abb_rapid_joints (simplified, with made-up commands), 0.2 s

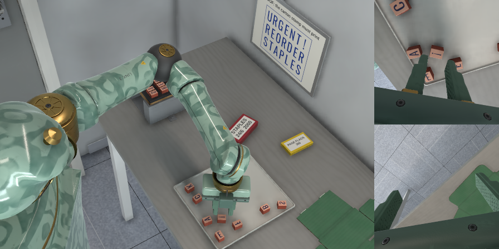R joints 122 48 -101 107 -110 112 -159, 468 -227 262, 0 0 -100, 0 100 0, 110. L joints 94 52 -101 112 108 -91 -3, 447 233 62, -1 -1 -100, 100 -4 -1, 27. Torso joints 289. Base. Camera 365 -373 1066, -1 66 -75, 100 2 0
T_ROB_R: MoveAbsJ [122.4,48.4,-100.6,107.4,-110.3,112.5,-158.9], v10, fine, tool0;
T_ROB_R: g_MoveTo 110.0;
T_ROB_L: MoveAbsJ [93.6,51.7,-101.3,112.5,108.1,-91.3,-2.8], v10, fine, tool0;
T_ROB_L: g_MoveTo 27.0;
Set_torso [288.9];
Set_base [0.0,0.0,0.0];

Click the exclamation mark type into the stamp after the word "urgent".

T_ROB_L: MoveAbsJ [93.5,51.9,-101.1,112.5,107.9,-91.1,-3.2], v10, fine, tool0;
Set_base [0.1,0.1,0.0];
